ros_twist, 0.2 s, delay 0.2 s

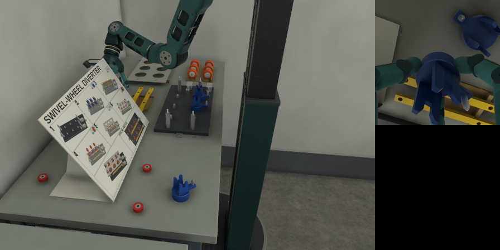R 462 -72 86, 5 8 -100, -16 -98 -8, 43, tips 0 -30 151, 26 15 151, -26 15 152. Base. Camera 5 955 632, 12 -83 -55, -99 -14 1

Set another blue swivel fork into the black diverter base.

twist: {linear: {x: -0.114, y: -0.094, z: 0.017}, angular: {x: -0.02, y: -0.01, z: -0.66}}
gripper: {position: 0.028}
thumb: {thumb_x: 0.000, thumb_y: 0.000, thumb_z: 0.000}
index: {index_x: 0.000, index_y: 0.000, index_z: 0.000}
middle: {middle_x: 0.000, middle_y: 0.000, middle_z: 0.000}
cmd_vel: {linear: {x: 0.000, y: 0.000}, angular: {z: 0.00}}
